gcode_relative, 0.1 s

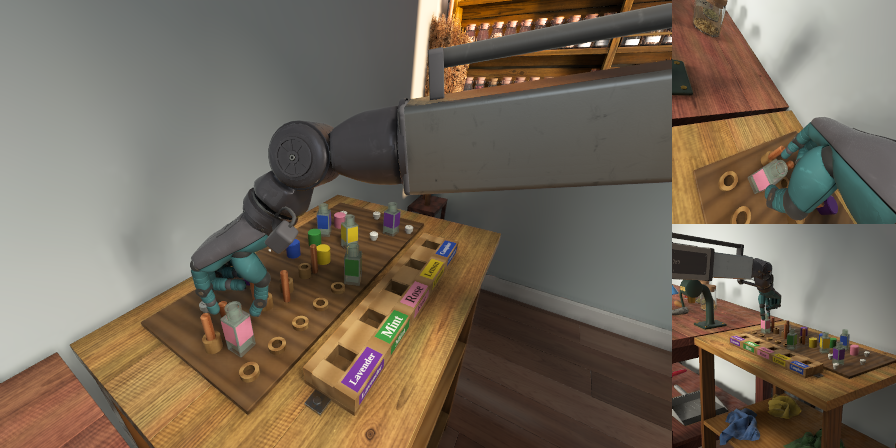R 784 234 82, 0 1 -100, 89 46 1, 22, tips 15 19 122, 15 76 123, 6 37 87, -8 32 78, -18 32 70. Camera 498 428 367, 47 -75 -46, -85 -52 -2

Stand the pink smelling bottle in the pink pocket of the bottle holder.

G91 G1 X0.0 Y0.0 Z0.0 A0.0 B0.0 C0.3 S18.8
M100 (thumb) -0.1 2.5 0.0
M100 (index) 0.3 -2.6 0.0
